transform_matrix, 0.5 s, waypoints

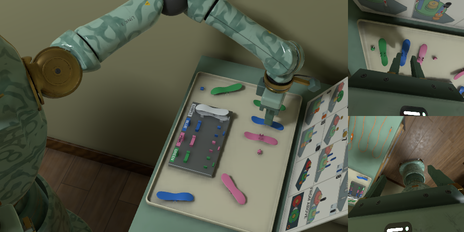R 449 17 277, 0 0 -100, 0 -100 0, 110. L 274 718 46, 1 0 -100, 63 -78 1, 26. Base. Camera 881 111 1096, -54 29 -79, 48 88 0
right matrix: 1.000 0.000 -0.001 0.449 0.000 -1.000 -0.001 0.017 -0.001 0.001 -1.000 0.277; gripper: 0.110
left matrix: 0.779 0.627 0.013 0.274 0.627 -0.779 -0.003 0.718 0.008 0.010 -1.000 0.046; gripper: 0.026
base: 0.000 0.000 0.000

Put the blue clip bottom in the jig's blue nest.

right matrix: 1.000 0.000 -0.001 0.449 0.000 -1.000 0.000 0.017 -0.001 0.000 -1.000 0.277
left matrix: 0.773 0.634 0.012 0.267 0.634 -0.773 -0.003 0.718 0.007 0.010 -1.000 0.018
